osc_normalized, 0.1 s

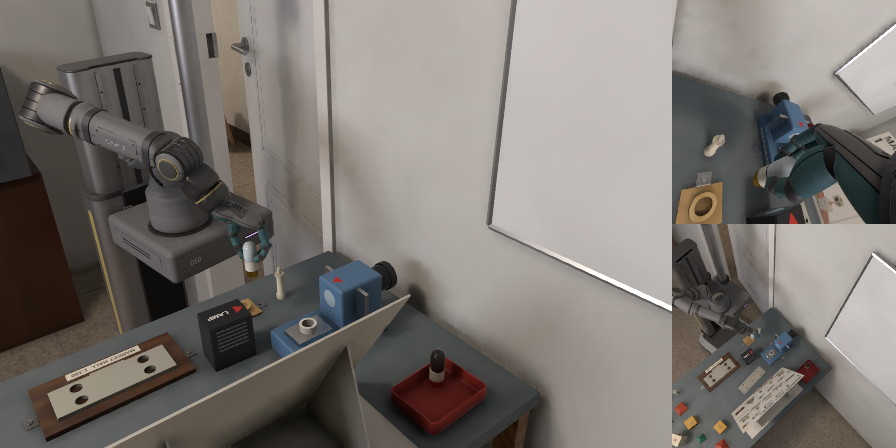R 393 -50 156, -1 0 -100, 84 54 -1, 18, tips 13 24 104, 18 54 105, 3 55 105. Base. Camera 1149 -589 700, -62 63 -47, 72 69 -3

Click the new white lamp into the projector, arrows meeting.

[0.121, 0.008, -0.003, 0.002, 0.006, -0.108, 0.92, 0.000, 0.000, 0.000, 0.000, 0.000, 0.000, 0.000, 0.000, 0.000, 0.000, 0.000, 0.000]
